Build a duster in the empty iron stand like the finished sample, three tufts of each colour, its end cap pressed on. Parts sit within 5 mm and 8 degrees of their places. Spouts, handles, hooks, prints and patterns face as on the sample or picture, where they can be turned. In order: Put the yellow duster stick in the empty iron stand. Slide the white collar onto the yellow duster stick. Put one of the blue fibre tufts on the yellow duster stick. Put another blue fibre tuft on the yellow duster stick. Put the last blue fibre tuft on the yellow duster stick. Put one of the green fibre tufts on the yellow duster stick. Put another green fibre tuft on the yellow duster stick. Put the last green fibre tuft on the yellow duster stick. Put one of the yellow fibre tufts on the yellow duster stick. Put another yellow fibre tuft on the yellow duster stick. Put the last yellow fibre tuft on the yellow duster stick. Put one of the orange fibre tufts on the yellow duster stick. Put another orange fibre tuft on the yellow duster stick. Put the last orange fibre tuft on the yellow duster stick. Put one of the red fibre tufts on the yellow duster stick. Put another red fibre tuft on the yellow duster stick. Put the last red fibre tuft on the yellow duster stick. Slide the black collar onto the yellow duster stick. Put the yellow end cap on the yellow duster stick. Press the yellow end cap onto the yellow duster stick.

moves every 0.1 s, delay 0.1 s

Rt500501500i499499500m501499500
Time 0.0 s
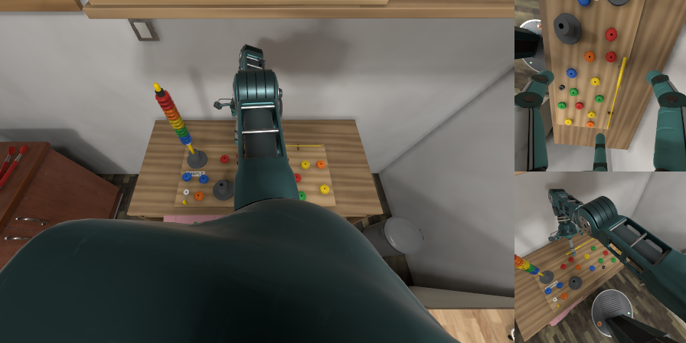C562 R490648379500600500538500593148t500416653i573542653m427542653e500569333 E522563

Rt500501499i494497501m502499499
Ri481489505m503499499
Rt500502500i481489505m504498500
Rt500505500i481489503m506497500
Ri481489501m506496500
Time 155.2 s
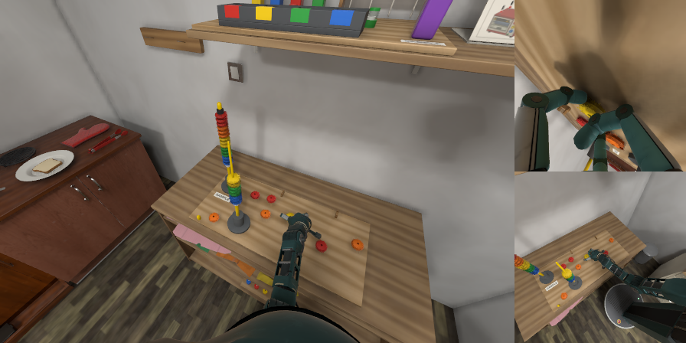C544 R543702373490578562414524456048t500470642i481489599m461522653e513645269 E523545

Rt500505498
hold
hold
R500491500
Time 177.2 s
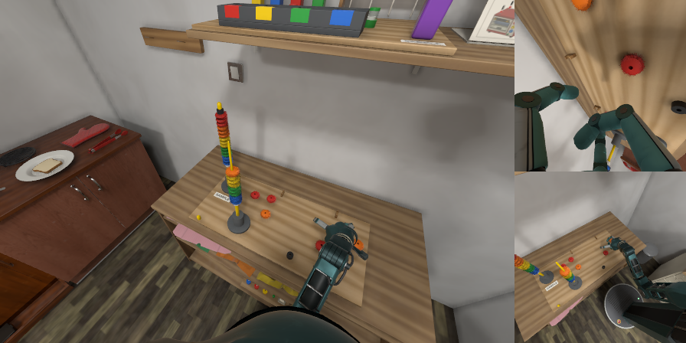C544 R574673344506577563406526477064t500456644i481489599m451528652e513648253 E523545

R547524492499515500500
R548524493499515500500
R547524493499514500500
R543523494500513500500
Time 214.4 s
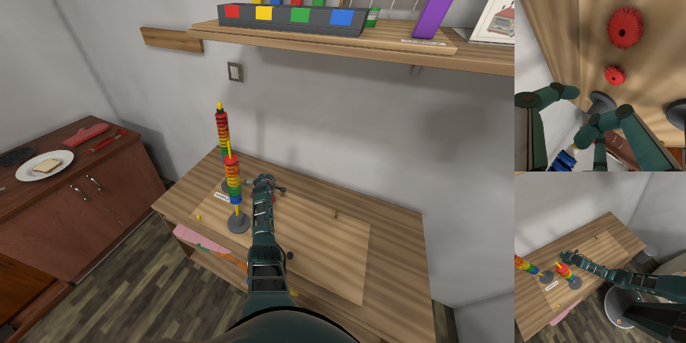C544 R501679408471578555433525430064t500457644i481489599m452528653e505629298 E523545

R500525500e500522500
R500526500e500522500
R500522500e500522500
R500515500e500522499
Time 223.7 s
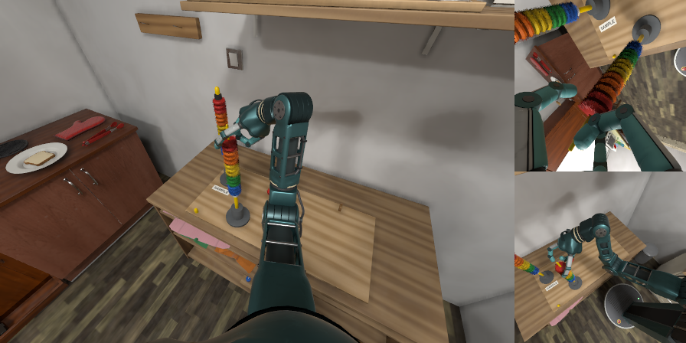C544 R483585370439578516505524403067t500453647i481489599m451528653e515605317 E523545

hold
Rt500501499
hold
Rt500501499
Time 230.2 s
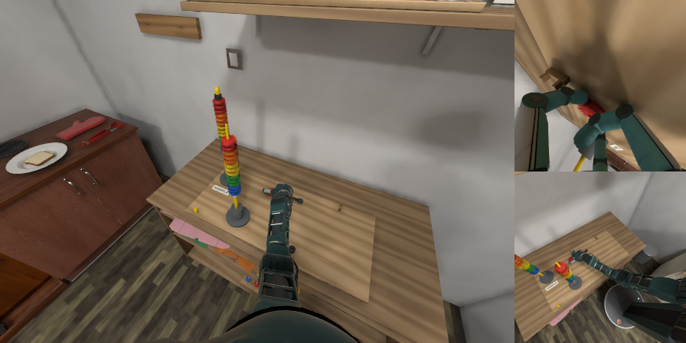C544 R522688401476578558427525437047t500470641i481489599m461522653e513633293 E523545

R500485501
R498472501500499499500
R495461500499498499500
R491452499499496499500
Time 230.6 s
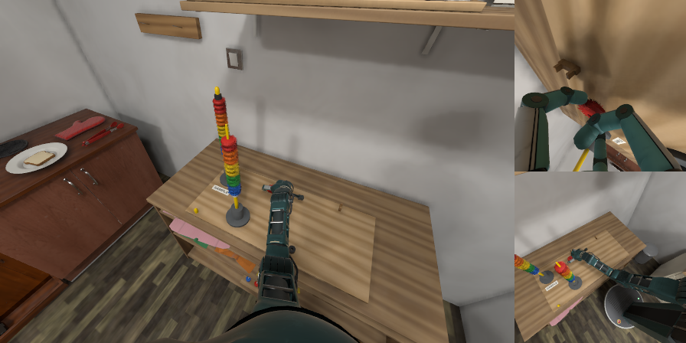C544 R521680401476578558427525436047t500470641i481489599m461522653e513633292 E523545

R487448497499494499500
R484448496499492499500
R482448495499490500500
R480448495500489501500
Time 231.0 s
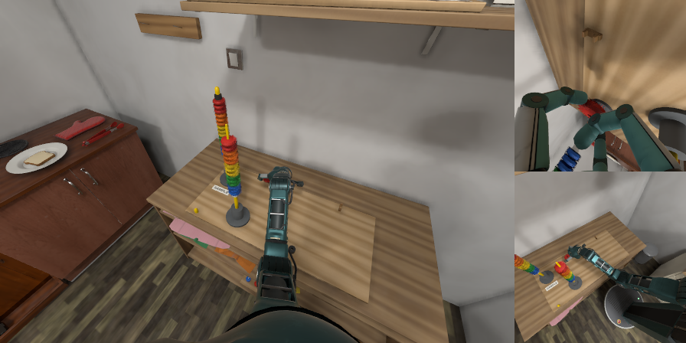C544 R516659400472579554434525429047t500470641i481489599m461522653e512633292 E523545

R480449494500489501500
R480449495500489500500
R480449496500489500500
R481449497500489501500
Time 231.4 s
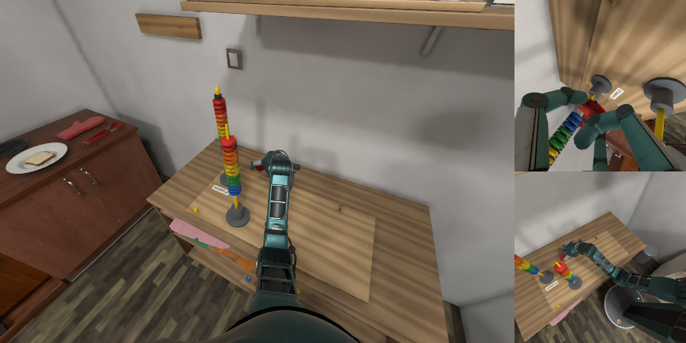C544 R507637398464579549446525420047t500470641i481489599m461522653e511630297 E523545

R481448497500489502500
R482448497500489501500
R483448496500489501500
R484447495500490502500
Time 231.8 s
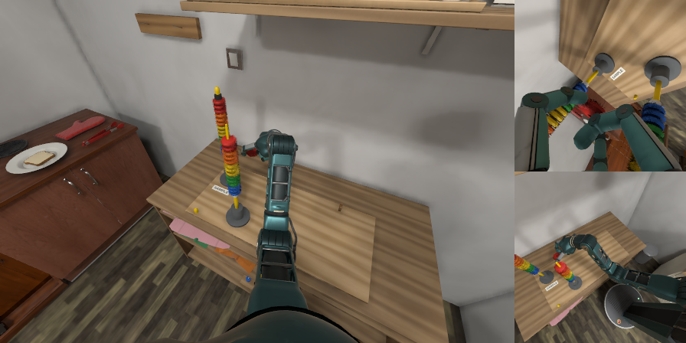C544 R499615396456579543459525412047t500470641i481489599m461522653e512621306 E523545

R485447494500491502500
R486447493500491501500
R486448491499490501500
R487448487499490501500
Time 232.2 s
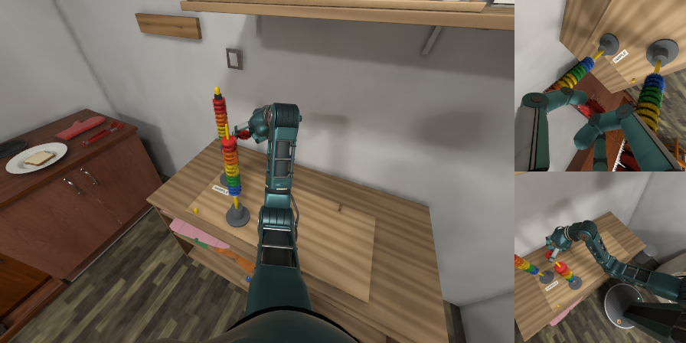C544 R492593393449578537470524408047t500470641i481489599m461522653e513608315 E523545

R488449484500491501500
R489451479500490501500
R489454473500489501500
R490463468500488500500
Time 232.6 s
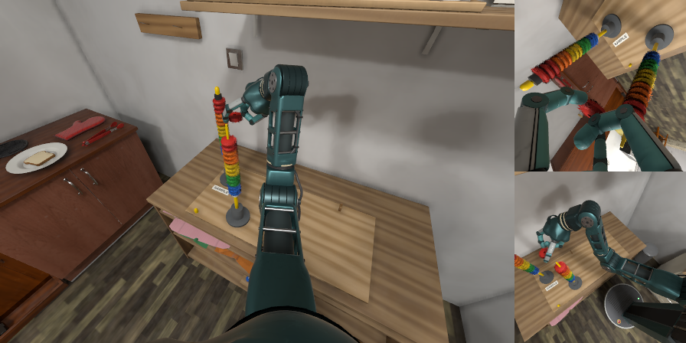C544 R487572385443577528484523404047t500470641i481489599m461522653e513593322 E523545

R492475464500488499500
R494489469500490499500
R497501479501493499500
R499506489500496500500
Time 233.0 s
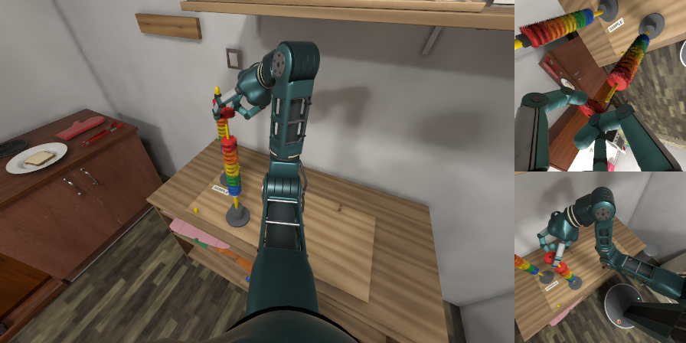C544 R483564372441578521499525403047t500470641i481489599m461522653e515586325 E523545

hold
hold
hold
R500504501
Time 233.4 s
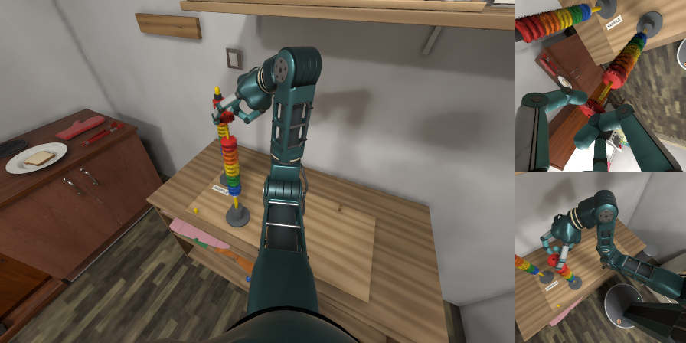C544 R483565370440578519501524403047t500470641i481489599m461522653e516588324 E523545

R499508501
R499510501
R500510500
R500509500
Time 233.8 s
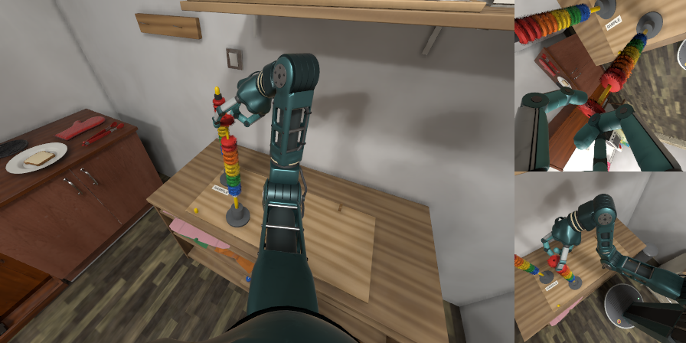C544 R483568370440578519501524403047t500470641i481489599m461522653e515590323 E523545

R500508500
R500507500
R500507500
hold
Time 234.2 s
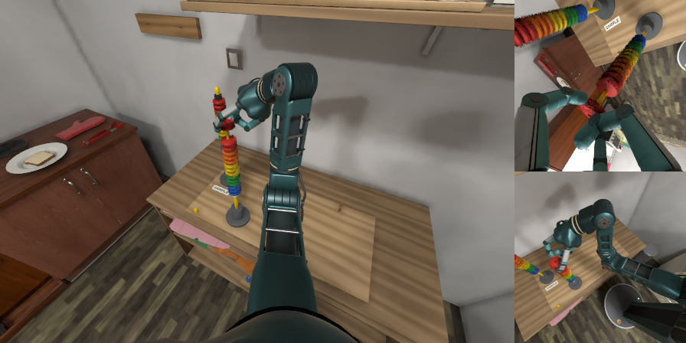C544 R483572370440578519501524403047t500470641i481489599m461522653e515594322 E523545

hold
hold
R500505500500498500500
R500511500500497500500
R501516501500496500500
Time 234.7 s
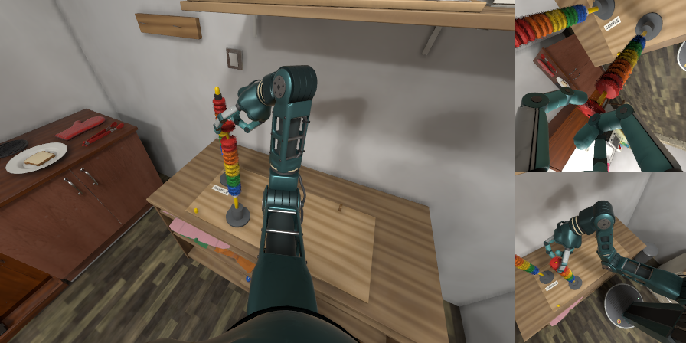C544 R483573370440578518502524403047t500470641i481489599m461522653e515595322 E523545

R501516501501495500500
R500514501500495500500
R500510500500497500500
R500505500
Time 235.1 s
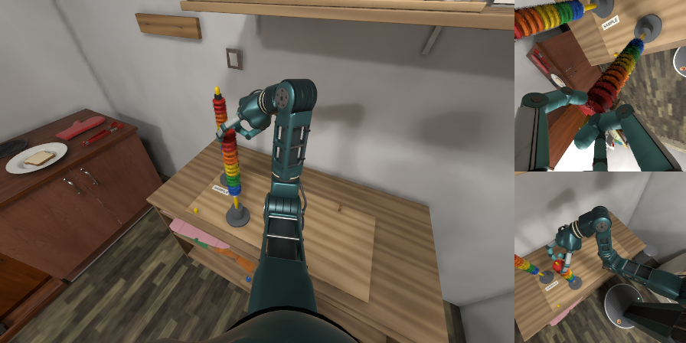C544 R483579370439578515508525403047t500470641i481489599m461522653e516600319 E523545

hold
hold
Rt500490502m492505500
Rt500486505
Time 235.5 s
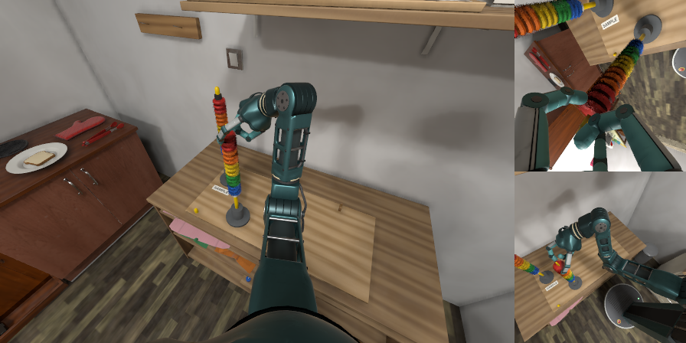C544 R483581370439578514509525404048t500470641i481489599m461522653e516601319 E523545

Rt500486505m491505501
Rt500488503m493504499
Rt500495501m497502499
Rt500499500
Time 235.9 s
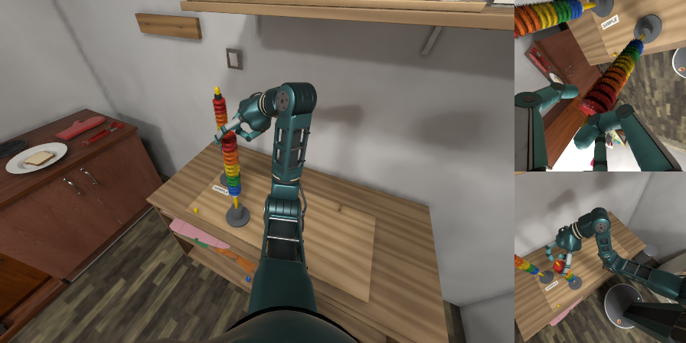C544 R483581370439578514509525404066t500453647i481489599m452528654e516601319 E523545

Rt500502499m500500499
hold
hold
Rt500501499
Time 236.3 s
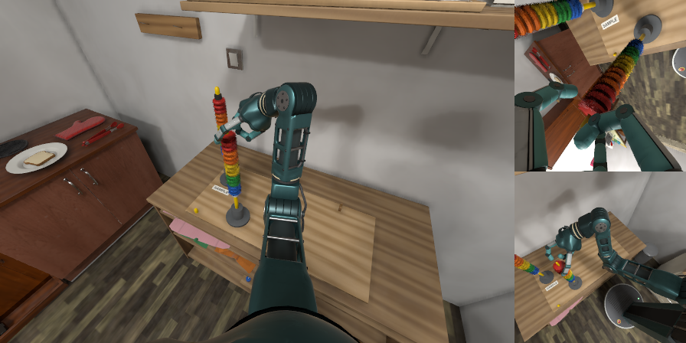C544 R483581370439578514509525404066t500454646i481489599m451528652e516601319 E523545

hold
R504501498t500501499
R512502495t500501499
R521509490500503500500t500501499
R528519486500506500500
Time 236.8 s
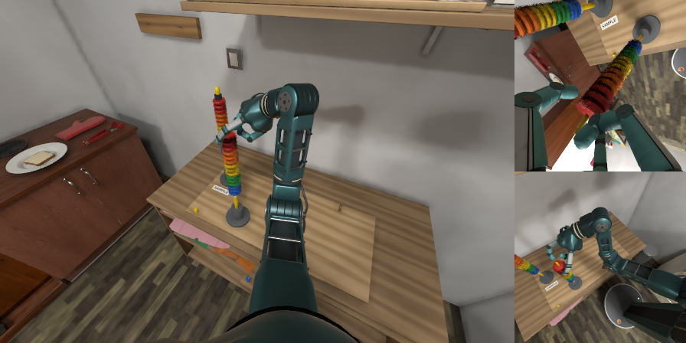C544 R485581370439578514509525404065t500456645i481489599m451528652e518601318 E523545

R529532483499509500500
R526541482499511500500
R521547482499513501500
R519549482499515501500
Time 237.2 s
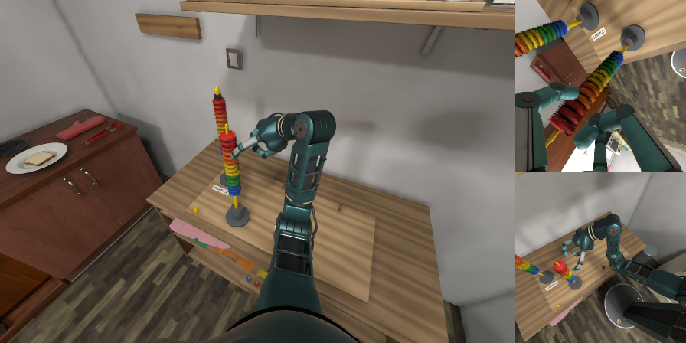C544 R496593363441578521497524403064t500456644i481489599m451528652e523613310 E523545

R518549481498515501500
R518549480498515500500
R519548480499514500500
R520547479499514500500
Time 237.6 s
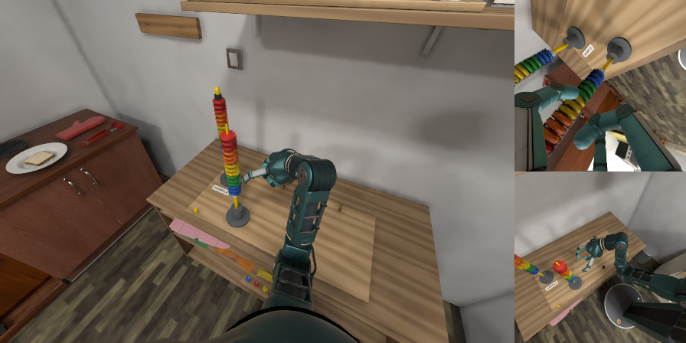C544 R505613356446577532476522406064t500456644i481489599m451528652e522632292 E523545

R522546479498513500500
R523546479498513500500
R524545480499513501500
R525545480499513501500
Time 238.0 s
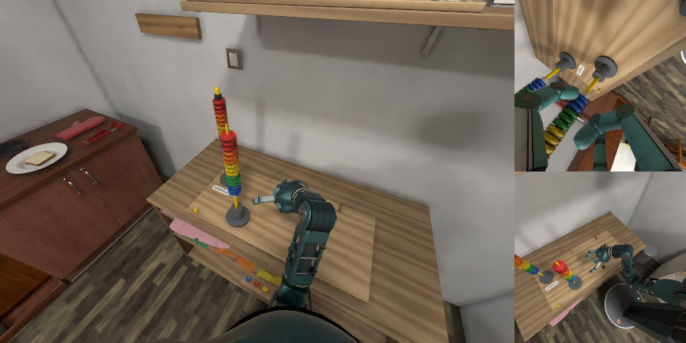C544 R514633347452578541458521412064t500456644i481489599m451528652e517644271 E523545

R526546480499513501500
R526545480499513501500
R526545479499514501500
R525545480499514501500
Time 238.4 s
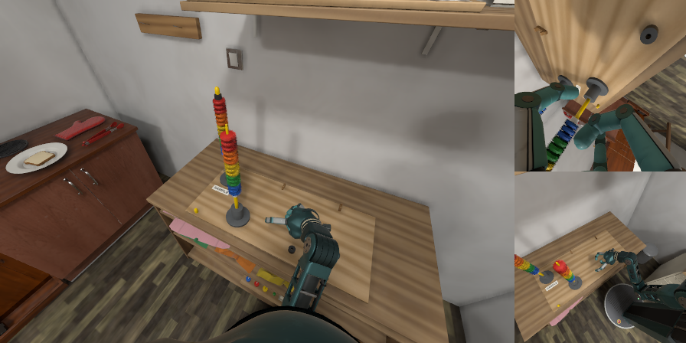C544 R525652339459577549441518421064t500456644i481489599m451528652e510649251 E523545

R522544481499513501500
R519542483499511500500
R513536487500509500500
R507527492500506500500
